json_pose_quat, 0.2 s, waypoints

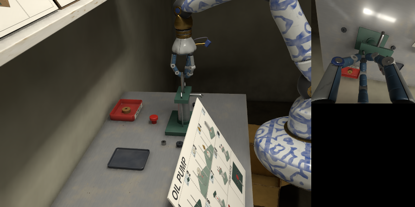R 524 -75 208, 0 1 -100, 6 100 1, 13, tips 0 -14 146, 13 7 146, -12 7 146. Base. Camera 116 1060 721, 38 -80 -47, -92 -40 -8
{"arm": {"position": [0.524, -0.075, 0.208], "rotation": [0.002, 0.032, 0.999, 0.003], "gripper": 0.013, "thumb": [0.000, -0.014, 0.146], "index": [0.013, 0.007, 0.146], "middle": [-0.012, 0.007, 0.146]}, "base": [0.000, 0.000, 0.000]}

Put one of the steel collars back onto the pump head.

{"arm": {"position": [0.524, -0.075, 0.203], "gripper": 0.000, "thumb": [0.000, -0.007, 0.144], "index": [0.005, 0.003, 0.142], "middle": [-0.003, 0.003, 0.141]}}
